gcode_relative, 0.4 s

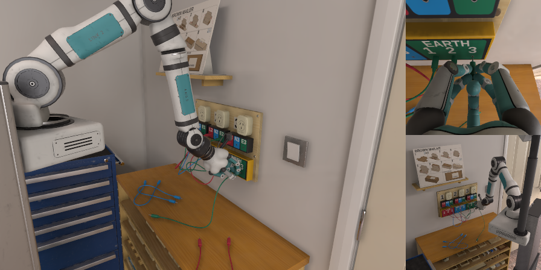R 570 -300 197, 67 -31 -68, -74 -31 -60, 15, tips 0 -18 147, 17 -5 147, 4 7 143, 12 -17 93, -10 -2 144. Camera -250 -697 593, 81 53 -26, 55 -84 2

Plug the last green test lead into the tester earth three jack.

G91 G1 X7.8 Y-3.6 Z2.1 A0.0 B0.0 C0.0 S12.7
